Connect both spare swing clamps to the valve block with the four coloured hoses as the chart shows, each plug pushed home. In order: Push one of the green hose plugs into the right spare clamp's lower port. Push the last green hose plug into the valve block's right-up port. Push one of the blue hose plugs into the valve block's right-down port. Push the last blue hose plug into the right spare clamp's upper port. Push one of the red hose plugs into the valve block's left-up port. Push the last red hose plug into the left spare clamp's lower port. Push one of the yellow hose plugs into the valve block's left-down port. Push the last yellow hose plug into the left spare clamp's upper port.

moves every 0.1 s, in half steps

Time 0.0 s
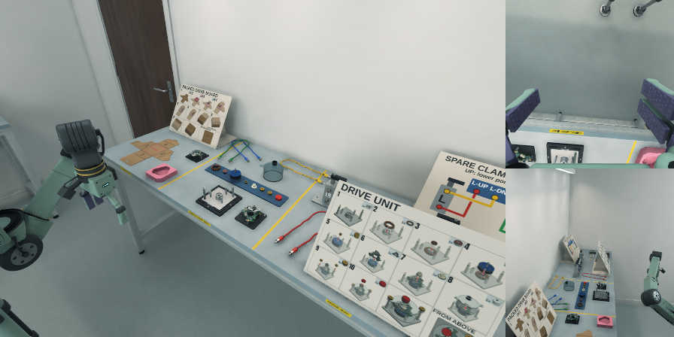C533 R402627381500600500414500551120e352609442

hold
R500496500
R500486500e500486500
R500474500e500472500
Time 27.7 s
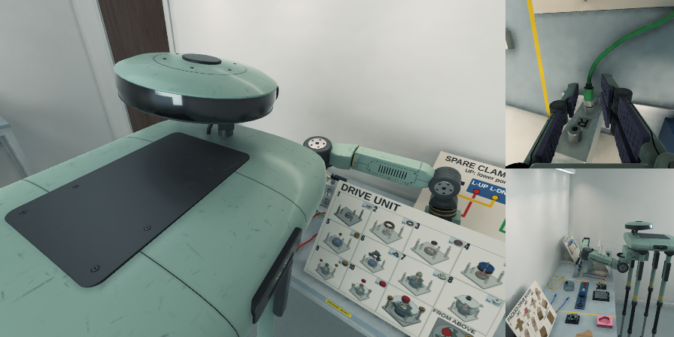C533 R650656379524596483422529556030e559605436

R421458525502480508500
R398468542502468511500
R384476555504458512500
R380484565504450512500e403470549
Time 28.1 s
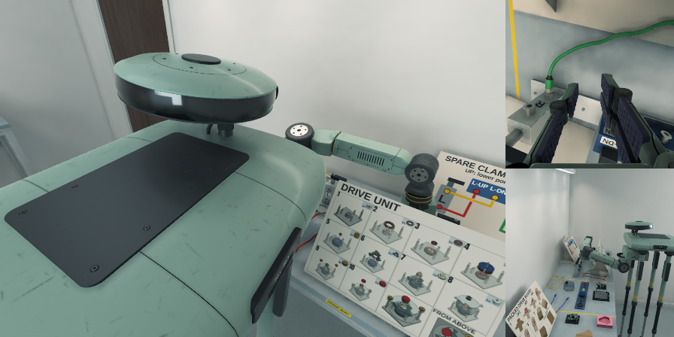C533 R629649388521597491410523536030e544596444

R380490572504444512500e401486547
R383494579502442511500e396488541
R385496580501440513500e397506540
R383494579501440513500e396512534
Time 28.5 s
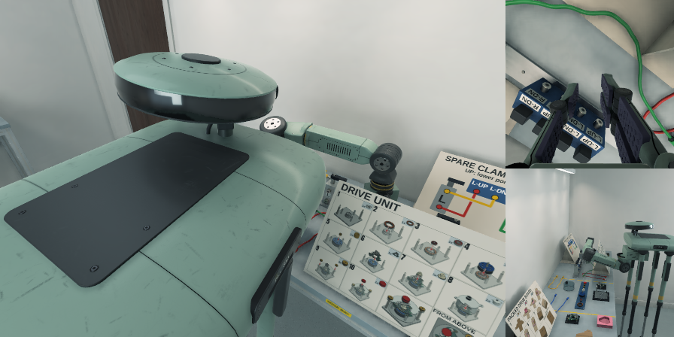C533 R605648403516599499401516497030e523594453

R381492575498442513500
R382494577497444515500
R386496578496444514500
R399502584496444514500
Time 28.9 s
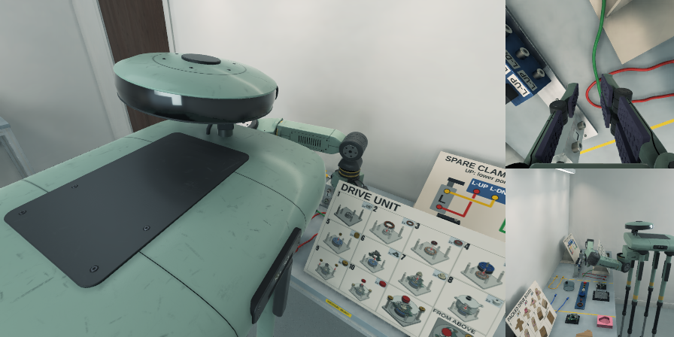C533 R581647418508600502409508459030e498595456

R409510593494444513500
R428516591495450511500
R449518577496460509500
R472514553498472506500
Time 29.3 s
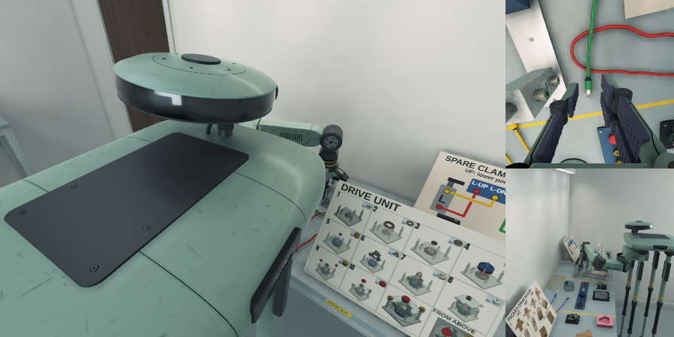C533 R567650434501600500427501432030e480596454

R491508525
R497502508
R500500500502500501500
hold
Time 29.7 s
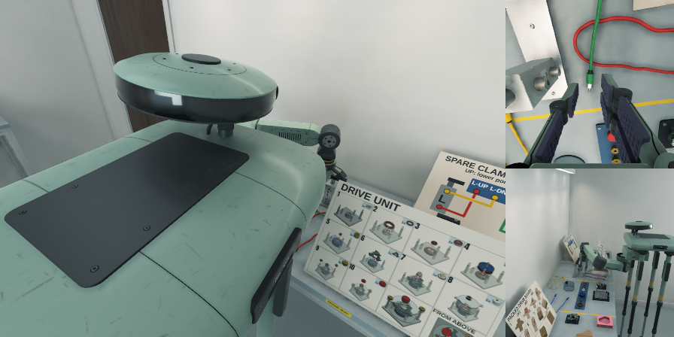C533 R567650436500600500429500430030e478596454

R499514502500502500495
R494538506500504500500
R492558509500504500493
R492566509500504500500
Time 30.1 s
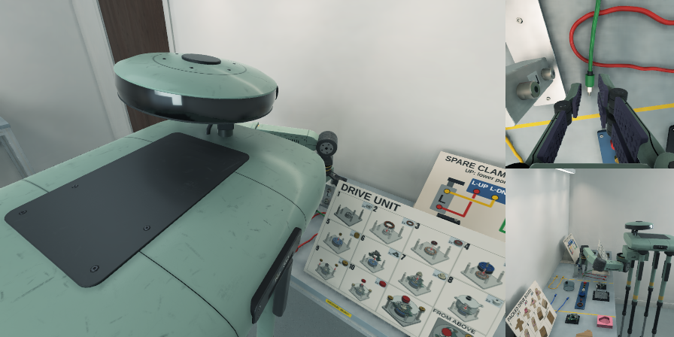C533 R566658437500600500427500431022e477599454

R498556503500504500500
R506538492
R512518486
R509508489
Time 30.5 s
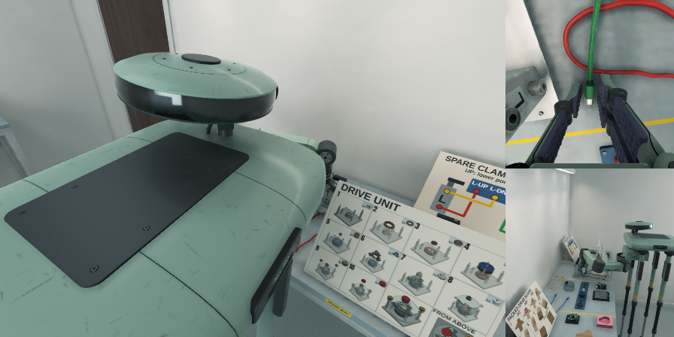C533 R567665436500600500426500432022e478603456

hold
hold
R501504498500500500485
hold
hold
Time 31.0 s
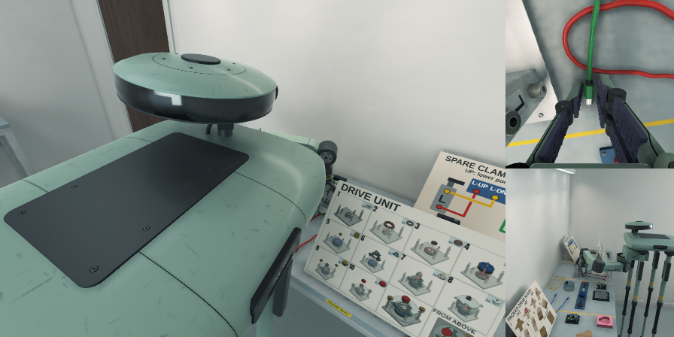C533 R567665436500600499426499433017e479603456

hold
hold
hold
hold
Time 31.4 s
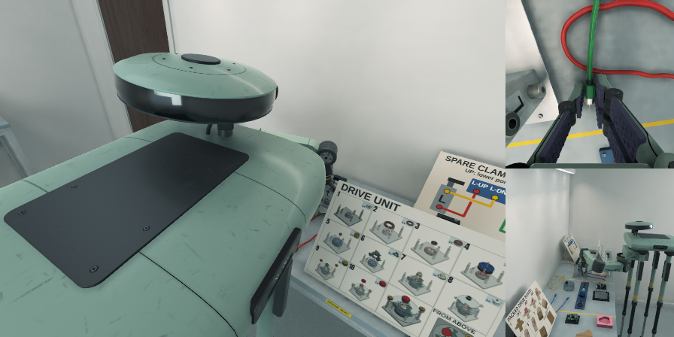C533 R567665435500600499426499433014e479603456

hold
R494502508
R490500515
R491500513
R496500507500500500514
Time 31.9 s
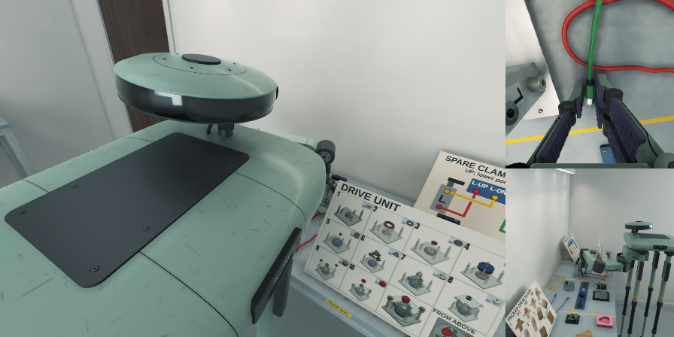C533 R565665437500600500426500433014e477604456

R499500502500500500506
hold
hold
R501500498
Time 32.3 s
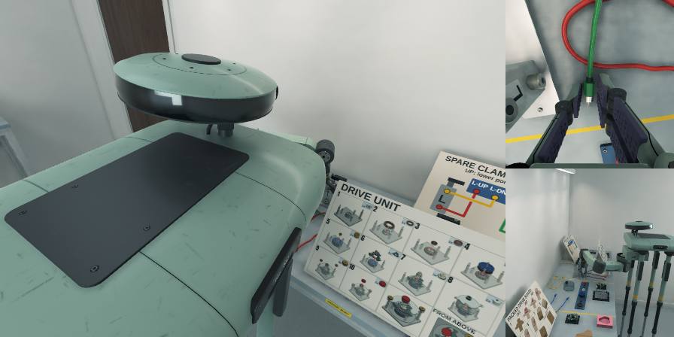C533 R565665438500600500426500433020e477604455

R503502495
R506504492
hold
hold
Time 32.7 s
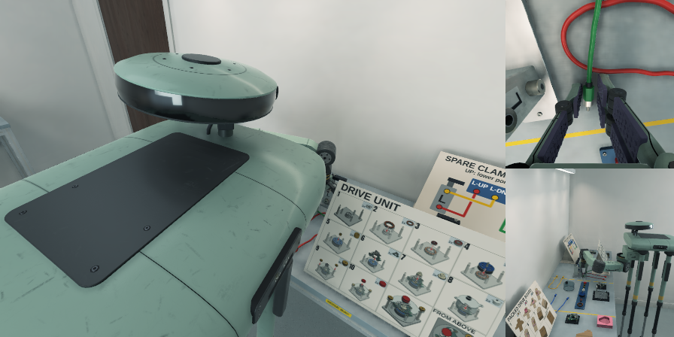C533 R566666436500600500426500433020e478604456

R500500500
R500500500500500500487
hold
hold
hold
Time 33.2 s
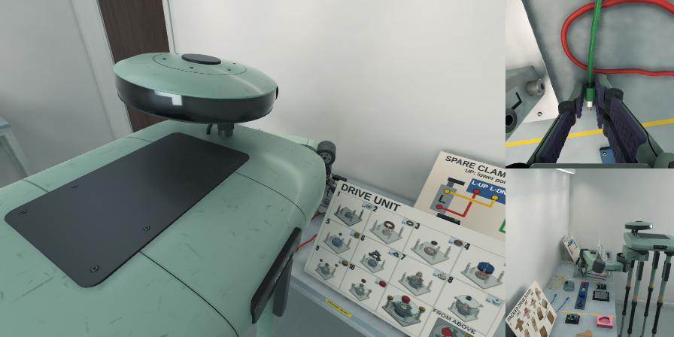C533 R566666436500600500426500433014e478604456

hold
hold
hold
hold
R500500500500500500514
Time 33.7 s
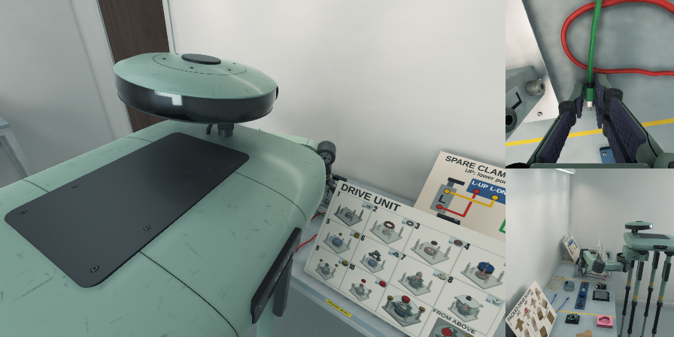C533 R566666436500600500426500433014e478604456

R500500500500500500506
hold
hold
R503500499
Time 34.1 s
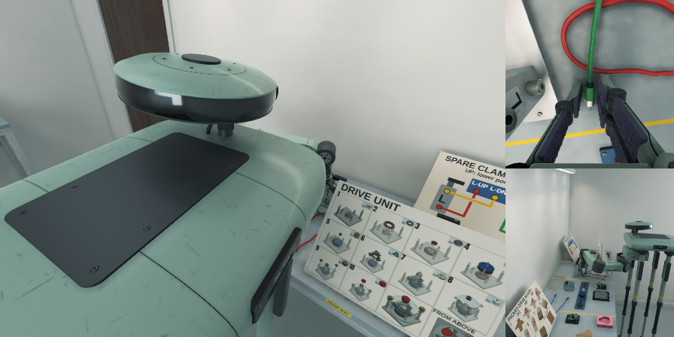C533 R566666436500600500426500433020e478604456

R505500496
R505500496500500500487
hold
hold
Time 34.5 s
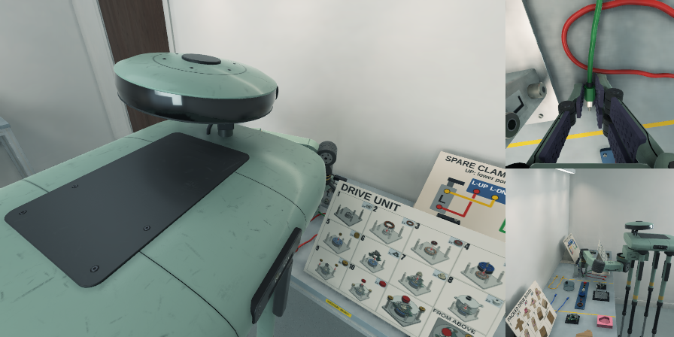C533 R567666436500600500426500433014e479603456

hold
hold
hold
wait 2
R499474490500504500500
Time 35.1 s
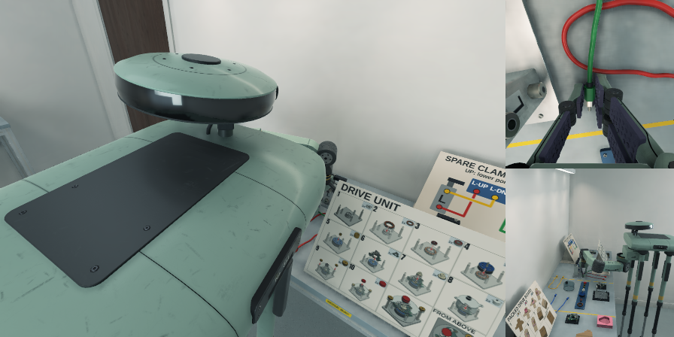C533 R567666436500600500426500433014e479603456

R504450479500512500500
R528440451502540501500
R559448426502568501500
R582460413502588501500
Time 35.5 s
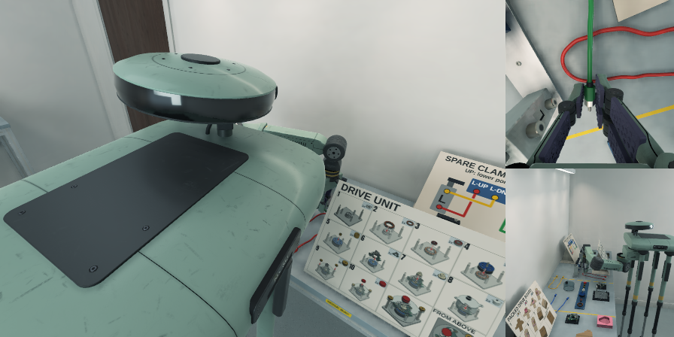C533 R572655427500600501411500454015e487599456

R595470412502596501500
R600486418500596500500
R607498422500594500500
R611512427501586498500
